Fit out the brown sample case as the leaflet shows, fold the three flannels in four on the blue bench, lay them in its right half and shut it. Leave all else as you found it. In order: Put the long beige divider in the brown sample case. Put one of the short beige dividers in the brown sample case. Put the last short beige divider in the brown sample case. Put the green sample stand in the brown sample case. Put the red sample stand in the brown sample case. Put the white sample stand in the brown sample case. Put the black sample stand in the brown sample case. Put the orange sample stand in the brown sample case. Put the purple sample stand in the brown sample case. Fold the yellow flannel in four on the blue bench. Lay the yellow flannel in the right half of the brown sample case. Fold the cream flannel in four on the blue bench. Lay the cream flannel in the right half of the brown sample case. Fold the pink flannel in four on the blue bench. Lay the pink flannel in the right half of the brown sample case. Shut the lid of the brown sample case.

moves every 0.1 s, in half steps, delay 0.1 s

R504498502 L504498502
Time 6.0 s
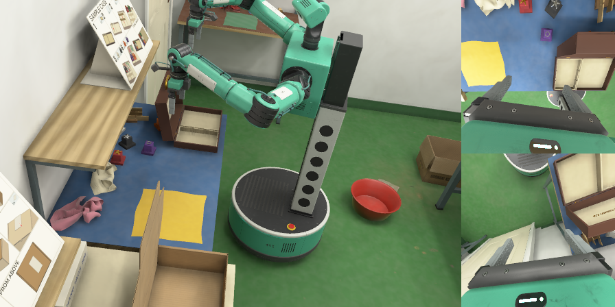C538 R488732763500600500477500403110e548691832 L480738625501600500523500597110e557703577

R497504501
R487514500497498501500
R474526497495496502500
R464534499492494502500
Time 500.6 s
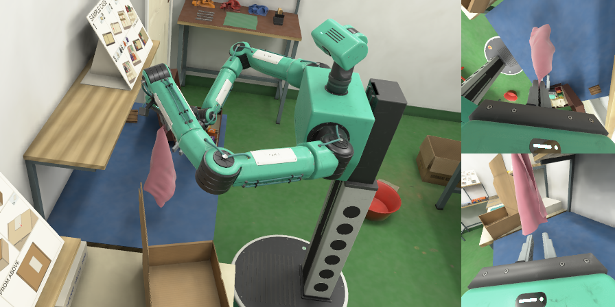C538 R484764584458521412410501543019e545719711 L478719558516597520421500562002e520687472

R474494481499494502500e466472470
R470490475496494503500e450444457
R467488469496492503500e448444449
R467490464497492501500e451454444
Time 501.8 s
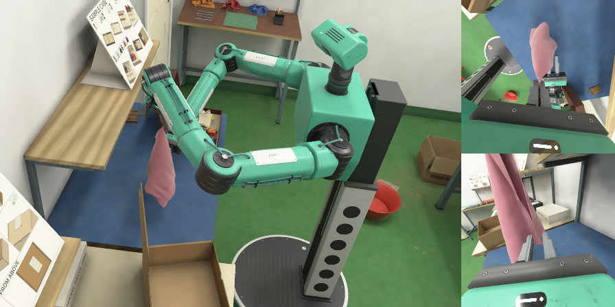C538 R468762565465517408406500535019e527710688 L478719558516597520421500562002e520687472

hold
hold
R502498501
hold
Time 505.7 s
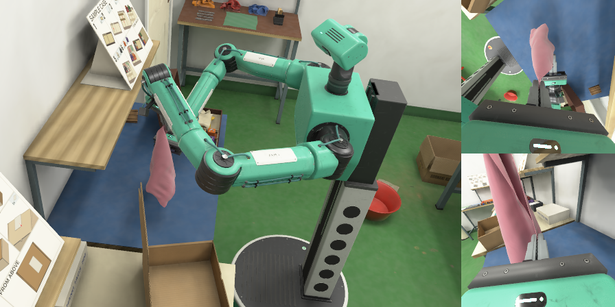C538 R468762565465517408407500536001e527710688 L478719558516597520422500562002e520687472

R511498506499506502500 L506500497500518500500
R512496507497508501500 L507500495500522500500
R515498510497510501500 L506502494500526500500
R516496513497510501500e536572526 L506504494501530498500
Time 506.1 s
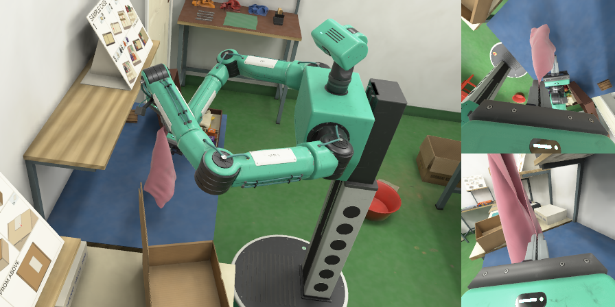C538 R470762567460516410409500541001e533723694 L478720556519597517434500575002e520688473

R518492512497508501500e516524513 L508504493501530498500
R517492511499508502500e494468506 L508504493500530500500
R513494509501510503500 L507504490500530500500
R514494512499510502500 L507504490500530500500
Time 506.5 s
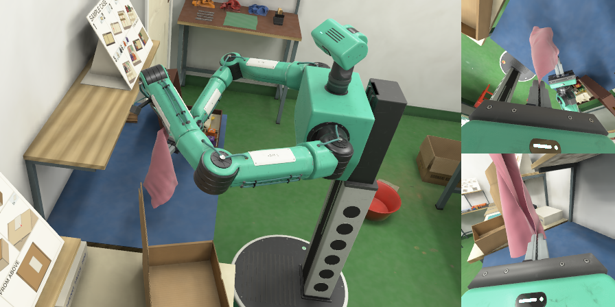C538 R473761570454515413412500547001e534721697 L480721555524596513452500588002e519689474

R514494512500510500500 L508504493500530500500e499486506
R513494514500510500500 L509504496500530500500e502474505
R515492515499508502500 L508502493500530500500e497484510
R515494515499506502500 L509504491500530500500e498486508
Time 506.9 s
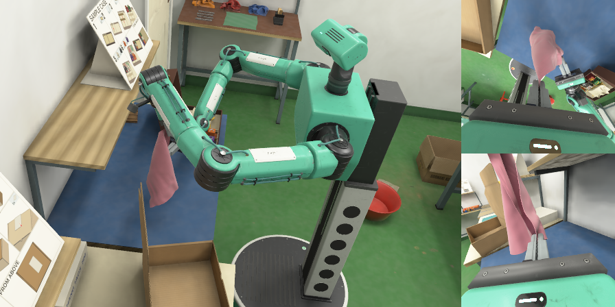C538 R475760572448514416415500552001e533715698 L481722553526596508470500595002e519687474

R515494515503502499500 L508506493498530499500e501480507
R515494515504498497500 L509506491499530497500e497488510
R517494516505494496500 L509506491499530497500e498490508
R517492516506494497500 L509508491500530500500e502480505
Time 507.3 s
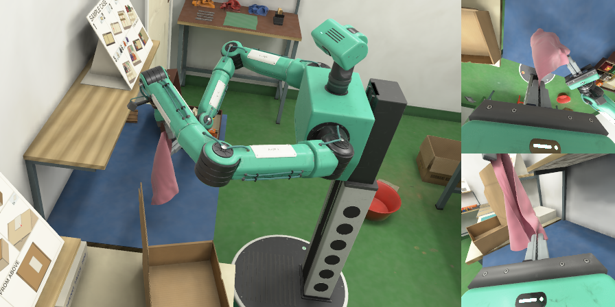C538 R478759576449517416415500552001e536711701 L482724551529596501495500600002e519683475

R517492516505494498500 L508508493500530500500e501484507
R519490515505494498500 L508506493501530498500e501484507
R517490516505494496500 L509508491499530497500e500484509
R516490517505494496500 L509508491498530499500e498492508
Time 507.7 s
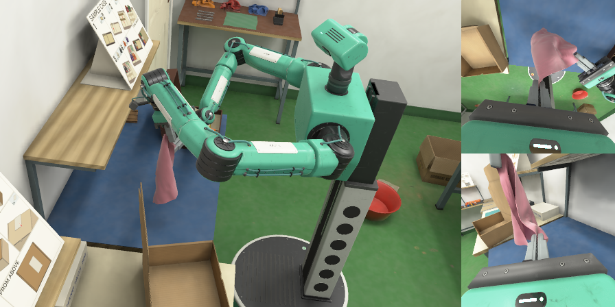C538 R481758579452521415413499549001e537708704 L483726550529596496515500599002e520680476

R517492516505494498500 L511508492498530499500e495500509
R516490513505494498500 L511508492501530498500e499492506
R516490513506494497500 L509508491501530498500e501484507
R517488511506492497500 L509508491500530500500e501486507
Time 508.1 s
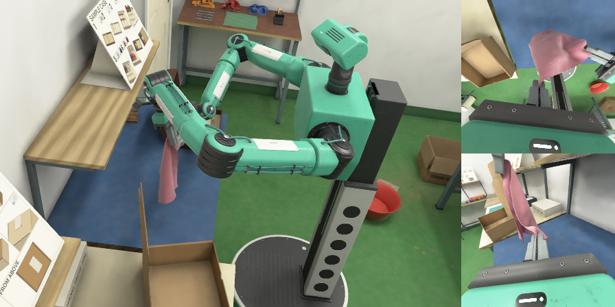C538 R484757582457525413411500545001e540706708 L485728548529595489537500593002e520677476

R517488511511490497500 L509508491498530499500
R517490511514490494500 L510508490498530499500
R515490510517490493500 L512508491500528500500e501492503
R516488509518488496500 L512508491500528500500e505478503
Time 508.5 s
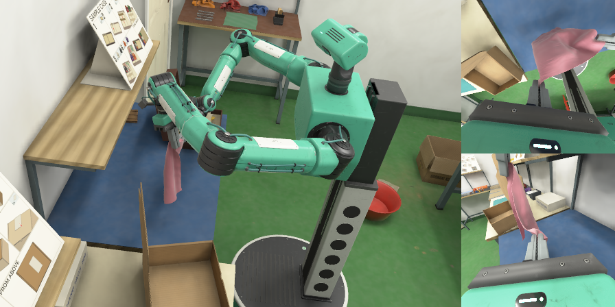C538 R487755585464534413408499538001e543701711 L487730547526595482557500582002e520676476

R518488509518488496500 L512506491500528500500e504484502
R517486511517488493500 L512506491500528500500e500498500
R515486510517488493500e504486502 L510508490500528500500
R516486509519488494500e504486502 L510508490498528499500
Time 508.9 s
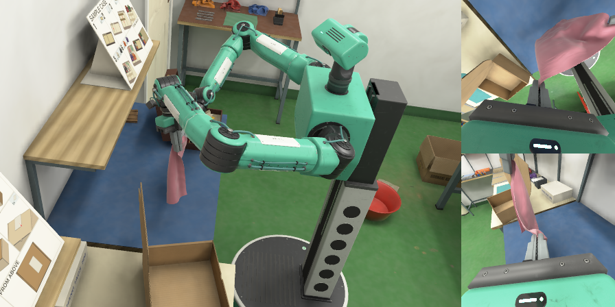C538 R490752588474548416404498529001e544691711 L489732544521595476574500567002e522673475

R516486509518488496500e501484498 L512508491498528499500
R515486506516488495500e496480491 L512506491500528500500
R513486505517488493500e494478490 L512506491500526500500
R514488503519488494500 L512508491500526500500
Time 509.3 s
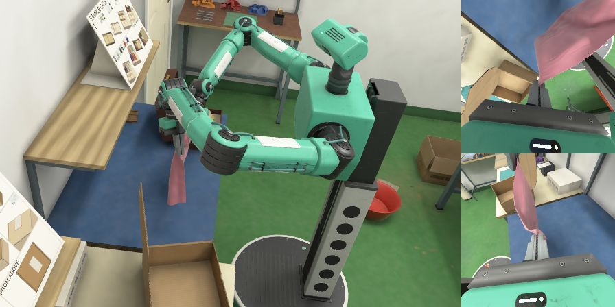C538 R493749590483559421402499520001e544686710 L491734542516595472586500550002e522674474

R513488505520490497500 L511510492500526500500
R512488504520494497500 L510510494500524500500
R512488504522496496500 L511508492500522500500
R512488502522496496500 L509508491500520500500
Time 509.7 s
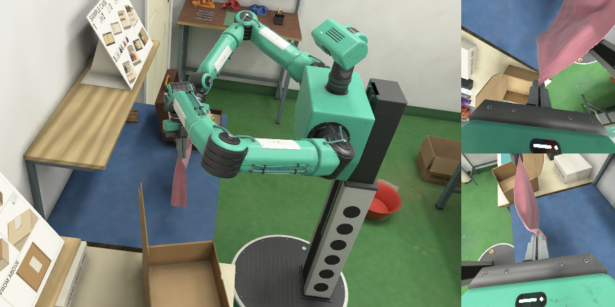C538 R495747591489569429401499515001e543679708 L493736541512595470593500536002e523674473

R511488501522494498500 L509510491500520500500
R510490503522494498500 L508510493500522500500
R509490505522496498500 L509508496500522500500
R512488504522496498500 L509508496499520502500
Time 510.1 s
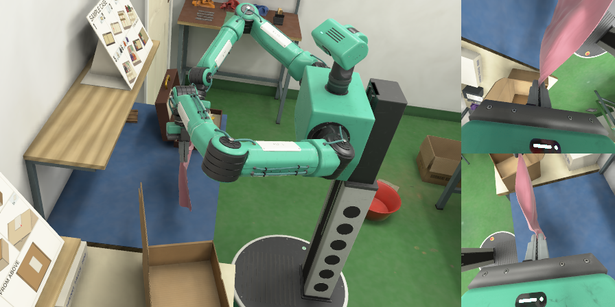C538 R497746592493580441401499511001e541670702 L494739540507595468598500520002e523676471

R512488502522496498500 L510510494499520502500e502502496
R512490502522496498500 L510510494500522500500e503500495
R510490503522496498500 L509508496500520500500
R508490502520496497500 L507508495500518500500
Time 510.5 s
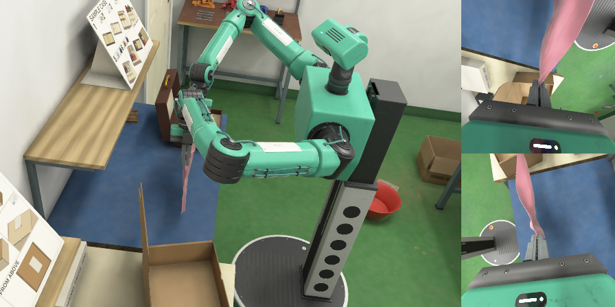C538 R499744592495589454400499508001e541661696 L496741539502595467600500505002e524676469

R508492502515496497500 L506508497500514500500
R505492503510498499500 L505504498500510500500
L504500500500506500500
R504498502502500501500
